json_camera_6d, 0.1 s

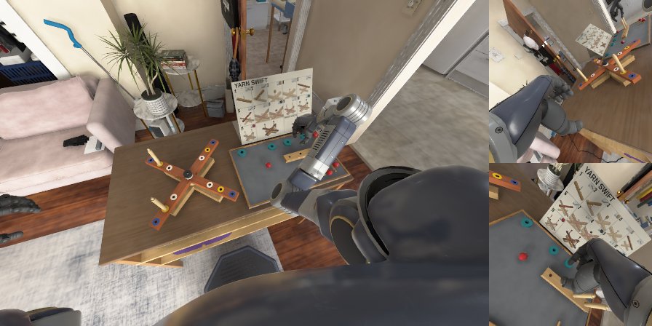R 220 -98 660, -1 57 82, -48 -72 50, 15, tips 15 25 125, 15 69 126, 7 43 74, -10 40 66, -21 39 59. L -559 149 412, 21 22 95, -48 87 -9, 56, tips 15 -11 125, 21 -82 126, 4 -82 125, -13 -83 122, -27 -84 109. Base. Head -19 56. Camera 670, 0 -56 -83
{"right": {"position": [0.220, -0.098, 0.660], "rotation": [-0.876, 0.390, -0.283, -0.482, -0.721, 0.498], "gripper": 0.015, "thumb": [0.015, 0.025, 0.125], "index": [0.015, 0.069, 0.126], "middle": [0.007, 0.043, 0.074], "ring": [-0.010, 0.040, 0.066], "little": [-0.021, 0.039, 0.059]}, "left": {"position": [-0.559, 0.149, 0.412], "rotation": [0.853, 0.435, -0.289, -0.477, 0.874, -0.095], "gripper": 0.056, "thumb": [0.015, -0.011, 0.125], "index": [0.021, -0.082, 0.126], "middle": [0.004, -0.082, 0.125], "ring": [-0.013, -0.083, 0.122], "little": [-0.027, -0.084, 0.109]}, "base": [0.000, 0.000, 0.000], "head": [-0.329, 0.976]}

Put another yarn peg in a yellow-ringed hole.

{"right": {"position": [0.273, -0.115, 0.684], "rotation": [-0.879, 0.392, -0.272, -0.477, -0.724, 0.498], "gripper": 0.016, "thumb": [0.015, 0.026, 0.125], "index": [0.015, 0.068, 0.126], "middle": [0.007, 0.043, 0.074], "ring": [-0.010, 0.040, 0.066], "little": [-0.021, 0.039, 0.059]}, "left": {"position": [-0.559, 0.149, 0.412], "rotation": [0.853, 0.435, -0.289, -0.478, 0.873, -0.095], "gripper": 0.056, "thumb": [0.015, -0.011, 0.125], "index": [0.021, -0.083, 0.126], "middle": [0.004, -0.082, 0.125], "ring": [-0.013, -0.083, 0.122], "little": [-0.027, -0.084, 0.109]}, "base": [0.000, 0.000, 0.000], "head": [-0.327, 0.975]}
